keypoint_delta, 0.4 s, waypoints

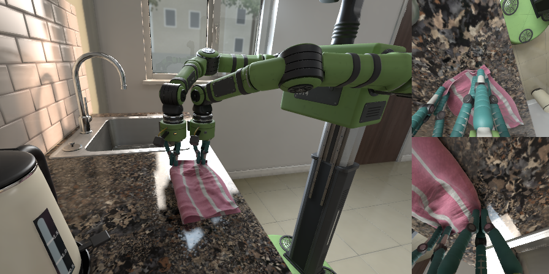R -96 327 605, 0 100 1, -97 0 -25, 4. L -4 328 626, 0 100 0, 97 0 25, 8. Camera 1251, 1 36 93, 100 -4 0

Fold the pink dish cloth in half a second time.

R501501499496500499504500502 L499503496496500498505500500
